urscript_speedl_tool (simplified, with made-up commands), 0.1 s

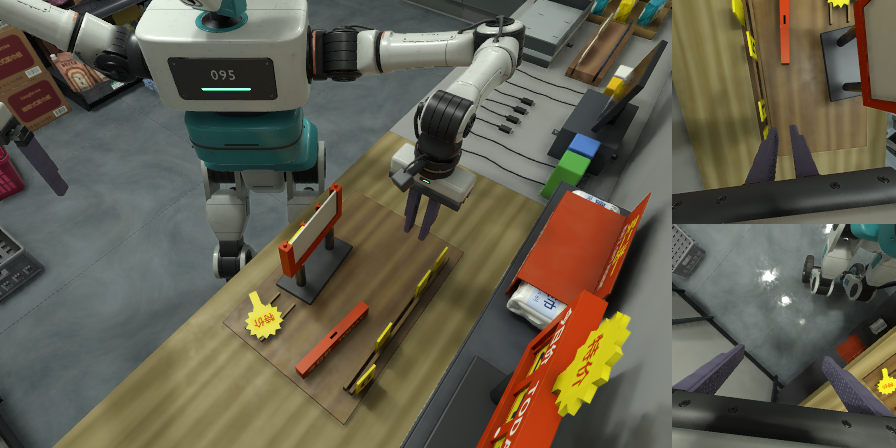R -559 536 488, 0 100 0, 100 0 0, 128. L 154 618 458, 0 100 -1, -80 0 60, 20. Base. Camera 796, 0 80 60, 100 0 0

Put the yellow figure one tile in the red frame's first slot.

right: speedl(in_tool([0.000, 0.000, 0.000, 0.00, 0.00, 0.00]), a=5)
right: rq_move(0)
left: speedl(in_tool([-0.128, -0.132, 0.159, 0.01, 0.01, 0.08]), a=5)
left: rq_move(215)
set_base([0.000, 0.000, 0.00])
